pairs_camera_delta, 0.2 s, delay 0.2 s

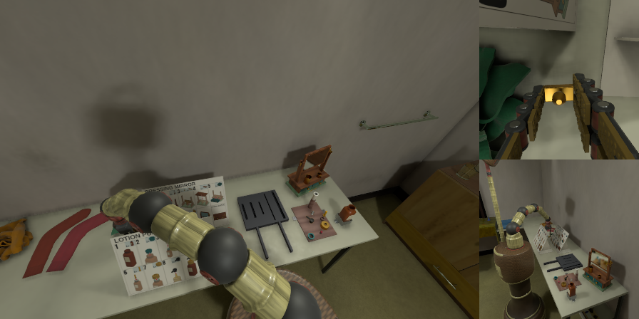R -536 402 970, 1 73 68, 32 64 -70, 34. Base. Head -33 43. Camera 1015, 1 -73 -68

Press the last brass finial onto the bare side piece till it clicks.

position x=+0 y=-28 z=-26 grip=-34 | base forward=+0 left=+0 turn_left=+0.0
